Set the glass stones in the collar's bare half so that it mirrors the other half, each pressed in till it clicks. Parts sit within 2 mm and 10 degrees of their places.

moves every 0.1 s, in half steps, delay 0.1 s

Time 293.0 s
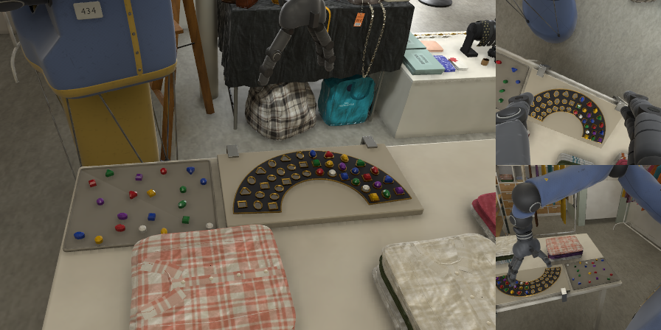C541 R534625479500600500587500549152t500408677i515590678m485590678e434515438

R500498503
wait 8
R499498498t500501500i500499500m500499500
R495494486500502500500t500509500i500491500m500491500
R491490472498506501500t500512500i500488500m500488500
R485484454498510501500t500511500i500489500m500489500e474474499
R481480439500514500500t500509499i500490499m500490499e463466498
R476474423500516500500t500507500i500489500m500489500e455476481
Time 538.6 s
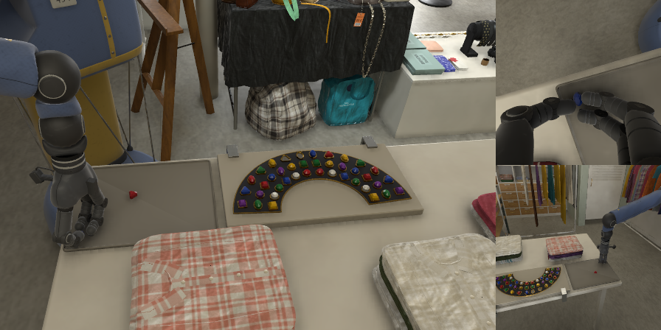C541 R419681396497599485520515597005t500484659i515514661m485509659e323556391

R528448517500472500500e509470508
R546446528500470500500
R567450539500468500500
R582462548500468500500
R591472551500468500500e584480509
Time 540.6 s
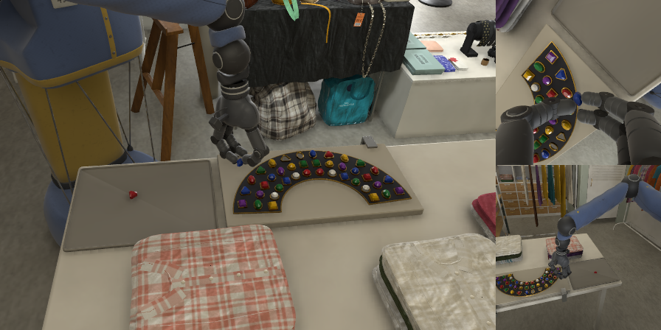C541 R508668446512599491422515560004t500485659i515514661m485509659e404544417

R597498555500468497500e579510551
R597498555502470499500e577508555
R591500551499470498500
R586504550499468498500
R573512543500468497500
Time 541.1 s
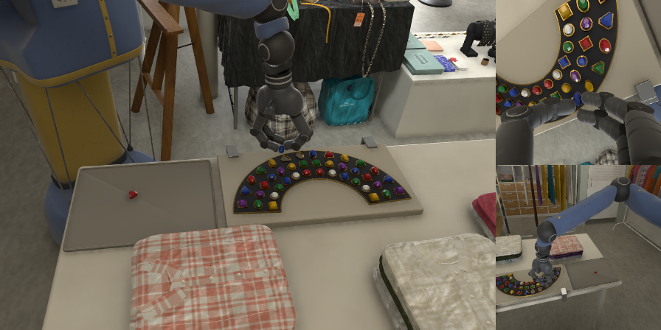C541 R533668459514599495408515535004t500485659i515514661m485509659e423546432

R557518532500470497500
R536520521500474497500
R520520513499478498500
R506514505499486498500
hold
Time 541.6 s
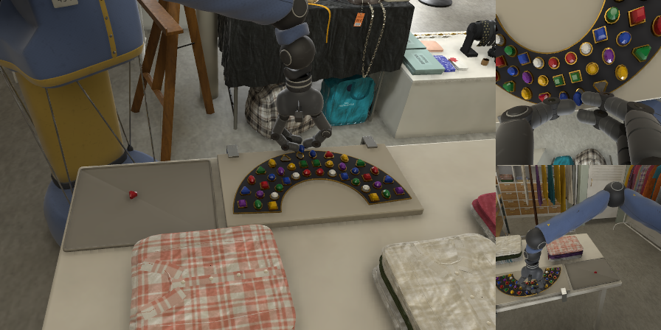C541 R542674464515599498402515515004t500485659i515514661m485509659e430549437

hold
hold
R497508502
R497518502
R497518502
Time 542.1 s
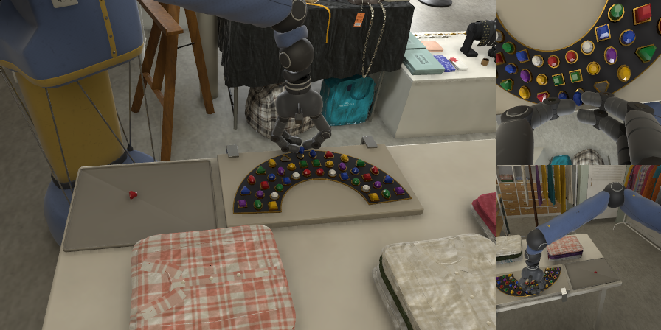C541 R541676465516599498402516514004t500485659i515514661m485509659e430551437

R500510503
R500506503
R500506503
hold
hold
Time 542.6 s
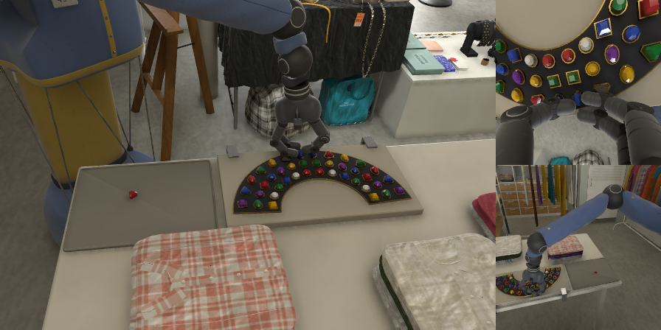C541 R541678465516599498402516514004t500484659i515514660m485509659e431552436

R500498503500500503500t500502499i500497499
R501494502500498507500t500501500i500499500
R503484500503498520500t500499500i500501500m500501500
R503476500503500528500t500497500i500502500m500503500
R502480503503502520500t500496500i500504500m500504500
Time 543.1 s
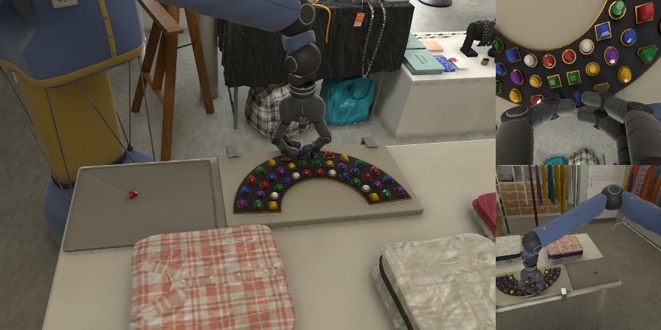C541 R541676464504600500401504514006t500484659i515514660m485509659e437551444

R500490503t500498500i500502500m500506501
Rm500505501
hold
Rt500506500i500495500m500496501
Ri500494500
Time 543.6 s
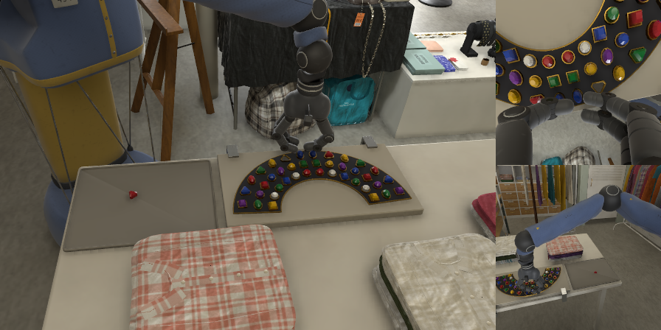C541 R541675464500600500401500514011t500482659i515516661m485515660e438551446

R500500503t500506499m500495500
Rt500505500i500494500m500495500
R500500503t500504500i500495500m500496500
R500500503t500504500
R500502503t500500499i500498499m500498499
